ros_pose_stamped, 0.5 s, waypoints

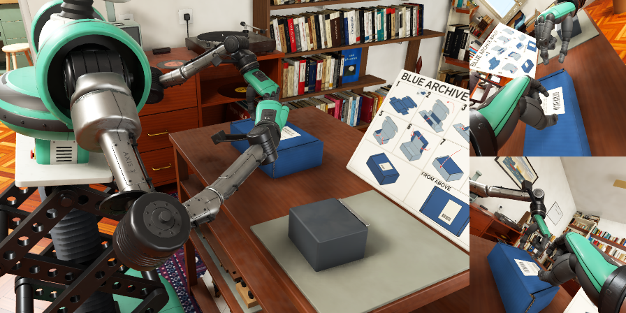R 480 -102 884, 45 63 -63, 37 51 78, 25, tips 15 19 124, 15 75 126, 7 43 74, -10 40 66, -22 39 59. L 517 2 855, 0 -2 -100, -34 94 -2, 27, tips 15 -17 124, 15 -76 125, 6 -43 74, -9 -40 66, -21 -39 59. Base. Camera -4 -962 1298, 37 81 -46, 91 -42 -2
right_pose: {position: {x: 0.4799, y: -0.1018, z: 0.8841}, orientation: {x: 0.280, y: 0.858, z: 0.410, w: 0.131}}
right_gripper: {position: 0.0252}
right_thumb: {thumb_x: 0.0148, thumb_y: 0.0188, thumb_z: 0.1243}
right_index: {index_x: 0.0150, index_y: 0.0746, index_z: 0.1257}
right_middle: {middle_x: 0.0066, middle_y: 0.0433, middle_z: 0.0743}
right_ring: {ring_x: -0.0102, ring_y: 0.0403, ring_z: 0.0661}
right_little: {little_x: -0.0218, little_y: 0.0394, little_z: 0.0592}
left_pose: {position: {x: 0.5174, y: 0.0015, z: 0.8546}, orientation: {x: 0.173, y: -0.985, z: 0.012, w: 0.000}}
left_gripper: {position: 0.0274}
left_thumb: {thumb_x: 0.0150, thumb_y: -0.0174, thumb_z: 0.1243}
left_index: {index_x: 0.0148, index_y: -0.0764, index_z: 0.1252}
left_middle: {middle_x: 0.0061, middle_y: -0.0431, middle_z: 0.0745}
left_ring: {ring_x: -0.0095, ring_y: -0.0403, ring_z: 0.0659}
left_little: {little_x: -0.0209, little_y: -0.0390, little_z: 0.0593}
base: {forward: 0.0000, left: 0.0000, turn_left: 0.000}

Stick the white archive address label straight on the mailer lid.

right_pose: {position: {x: 0.4959, y: -0.1748, z: 0.9239}, orientation: {x: 0.331, y: 0.864, z: 0.356, w: 0.133}}
right_gripper: {position: 0.0250}
right_thumb: {thumb_x: 0.0150, thumb_y: 0.0189, thumb_z: 0.1243}
right_index: {index_x: 0.0150, index_y: 0.0745, index_z: 0.1257}
right_middle: {middle_x: 0.0066, middle_y: 0.0433, middle_z: 0.0739}
right_ring: {ring_x: -0.0103, ring_y: 0.0404, ring_z: 0.0656}
right_little: {little_x: -0.0213, little_y: 0.0395, little_z: 0.0585}
left_pose: {position: {x: 0.5276, y: 0.1024, z: 0.8858}, orientation: {x: 0.319, y: -0.945, z: 0.068, w: 0.026}}
left_gripper: {position: 0.0265}
left_thumb: {thumb_x: 0.0150, thumb_y: -0.0184, thumb_z: 0.1243}
left_index: {index_x: 0.0146, index_y: -0.0754, index_z: 0.1252}
left_middle: {middle_x: 0.0060, middle_y: -0.0434, middle_z: 0.0738}
left_ring: {ring_x: -0.0095, ring_y: -0.0404, ring_z: 0.0660}
left_little: {little_x: -0.0206, little_y: -0.0389, little_z: 0.0592}
